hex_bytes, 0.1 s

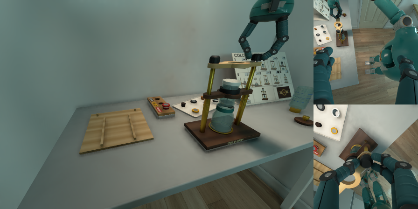R 307 19 418, 0 100 0, 87 0 -48, 22, tips 0 -20 146, 12 19 146, -12 18 146. L -125 -330 164, 69 72 -6, 9 -17 -98, 126, tips 0 75 145, 12 -74 147, -12 -74 147. Base. Head -9 24. Camera 1052, 0 41 91, 100 0 0

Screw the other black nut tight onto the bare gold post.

7F88017FA806803559CDE8008037F4800800800800800800800800800800800800000800800800800800800800800800800800800800800
